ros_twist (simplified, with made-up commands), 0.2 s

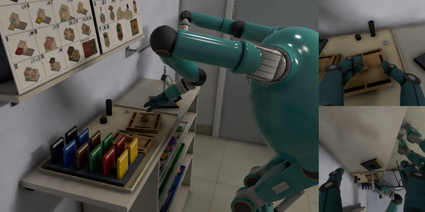R 619 -221 173, -14 55 -82, -97 -23 1, 126, tips 0 -75 146, 12 74 147, -12 74 147. L 505 231 76, 74 27 -62, 19 -96 -20, 42, tips 0 30 145, 12 -29 146, -12 -28 147. Base. Camera -140 1273 611, 46 -79 -40, -86 -51 3

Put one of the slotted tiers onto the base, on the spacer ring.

right_twist: {linear: {x: 0.000, y: 0.000, z: 0.000}, angular: {x: 0.00, y: 0.00, z: 0.00}}
right_gripper: {position: 0.126}
right_thumb: {thumb_x: 0.000, thumb_y: 0.000, thumb_z: 0.000}
right_index: {index_x: 0.000, index_y: 0.000, index_z: 0.000}
right_middle: {middle_x: 0.000, middle_y: 0.000, middle_z: 0.000}
left_twist: {linear: {x: -0.007, y: 0.113, z: -0.013}, angular: {x: 0.05, y: -0.09, z: 0.16}}
left_gripper: {position: 0.042}
left_thumb: {thumb_x: 0.000, thumb_y: 0.000, thumb_z: 0.000}
left_index: {index_x: 0.000, index_y: 0.000, index_z: 0.000}
left_middle: {middle_x: 0.000, middle_y: 0.000, middle_z: 0.000}
cmd_vel: {linear: {x: 0.000, y: 0.000}, angular: {z: 0.00}}
